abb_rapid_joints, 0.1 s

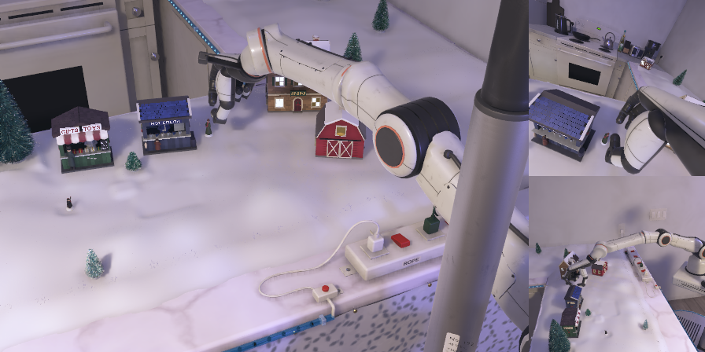R joints -52 62 37 -13 39 18, 613 750 57, -4 32 -95, 86 50 13, 12, tips 24 43 154, 25 91 157, 9 62 105, -14 57 94, -30 55 84. Torso joints 522. Camera -581 173 824, 76 29 -58, 36 -93 0
MoveAbsJ [-51.6,61.7,37.4,-13.4,39.0,18.4], vmax, fine, tool0;
g_MoveTo 12.2;
Set_thumb [24.0,42.6,154.4];
Set_index [24.8,90.6,156.9];
Set_middle [8.8,61.5,105.1];
Set_ring [-14.2,56.6,94.1];
Set_little [-29.9,55.3,84.4];
Set_torso [521.9];

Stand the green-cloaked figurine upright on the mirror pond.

MoveAbsJ [-52.0,62.8,36.3,-13.8,38.9,19.0], vmax, fine, tool0;
Set_thumb [24.0,42.7,154.4];
Set_index [24.0,90.9,156.7];
Set_middle [8.7,61.3,105.8];
Set_ring [-14.3,56.7,94.1];
Set_little [-29.5,55.2,84.0];
